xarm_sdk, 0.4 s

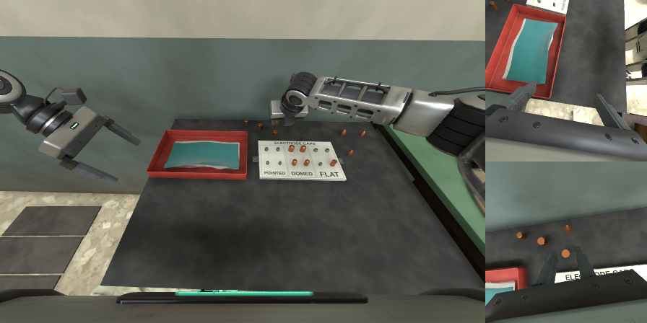R 602 -138 75, 51 3 -86, 5 -100 0, 34. L 369 296 145, -3 -57 -82, -100 6 0, 109. Base. Head 0 52. Camera 115 0 458, 61 0 -79, 0 -100 0
right.set_servo_cartesian([602.2, -138.5, 74.8, 179.8, -30.5, 3.2])
right.set_gripper_position(263)
left.set_servo_cartesian([369.1, 295.8, 145.1, -179.8, -34.8, -93.6])
left.set_gripper_position(841)
base.move(0.0, 0.0, 0.0)
head.move(-0.1, 52.1)

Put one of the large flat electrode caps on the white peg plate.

right.set_servo_cartesian([607.3, -133.0, 35.4, 179.7, -31.1, 3.6])
left.set_servo_cartesian([369.1, 295.2, 145.1, -179.8, -34.8, -93.7])
head.move(-0.1, 52.0)
